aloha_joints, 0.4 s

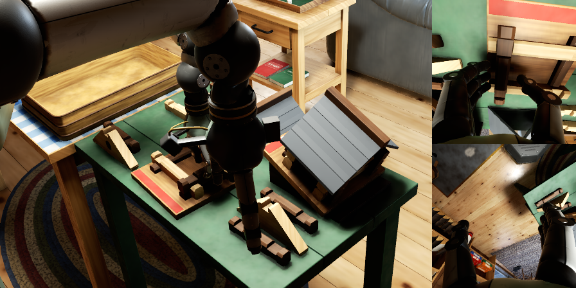R joints 136 51 -131 118 -75 23 59, 466 -304 1161, 0 0 -100, 0 100 0, 126, tips 0 -75 145, 23 74 147, 0 74 147, -23 74 147. L joints 77 40 -106 104 -67 -14 90, 457 189 879, 0 -3 -100, -47 88 -3, 47, tips 0 33 144, 23 -32 147, 0 -32 147, -23 -31 147. Torso joints 850. Base. Camera 385 -899 1680, 8 82 -57, 98 -16 -10
[1.351, 0.703, -1.847, 1.817, -1.173, -0.252, 1.571, 0.37, 0.000, 0.033, 0.144, 0.023, -0.032, 0.147, 0.000, -0.032, 0.147, -0.023, -0.031, 0.147, 2.380, 0.894, -2.290, 2.054, -1.307, 0.395, 1.035, 1.00, 0.000, -0.075, 0.145, 0.023, 0.074, 0.147, 0.000, 0.074, 0.147, -0.023, 0.074, 0.147, 0.850, 0.000, 0.000, 0.000]

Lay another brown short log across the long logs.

[1.381, 0.866, -1.823, 1.987, -1.222, -0.266, 1.775, 0.44, 0.000, 0.037, 0.145, 0.023, -0.035, 0.147, 0.000, -0.036, 0.147, -0.023, -0.035, 0.147, 2.379, 0.895, -2.290, 2.055, -1.306, 0.394, 1.036, 1.00, 0.000, -0.075, 0.145, 0.023, 0.074, 0.147, 0.000, 0.074, 0.147, -0.023, 0.074, 0.147, 0.851, 0.000, 0.000, 0.000]
